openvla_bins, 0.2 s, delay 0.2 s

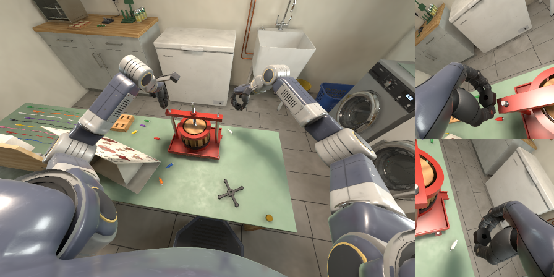R 153 -163 695, 0 59 81, -61 -64 46, 27, tips 15 25 124, 24 67 125, 6 68 126, -10 41 57, -21 40 52. L -201 -162 633, 0 58 81, 11 81 -58, 28, tips 15 -25 124, 24 -67 125, 7 -67 126, -10 -43 56, -22 -42 51. Base. Camera 1470, 0 -58 -81

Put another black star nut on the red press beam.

103 132 111 128 97 86 33 128 128 128 128 128 128 128 128 128 128 129 127 128 128 128 128 128 128 128 128 128 33 128 128 128 128 128 128 128 128 128 128 128 128 128 128 128 128 128 128
